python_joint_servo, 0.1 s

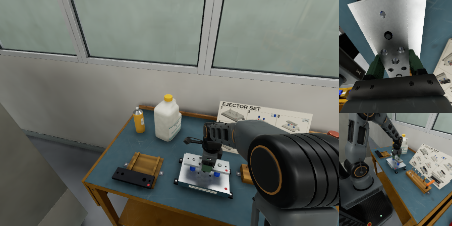R joints -12 16 114 0 49 108, 452 87 117, 0 0 -100, 100 -9 0, 58. Torso joints 424. Base. Camera 26 182 687, 79 14 -59, 17 -99 0
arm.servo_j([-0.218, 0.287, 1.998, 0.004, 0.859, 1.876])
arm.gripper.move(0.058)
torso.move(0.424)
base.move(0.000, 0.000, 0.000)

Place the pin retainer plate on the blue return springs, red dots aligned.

arm.servo_j([-0.218, 0.308, 2.008, 0.004, 0.826, 1.878])
arm.gripper.move(0.045)
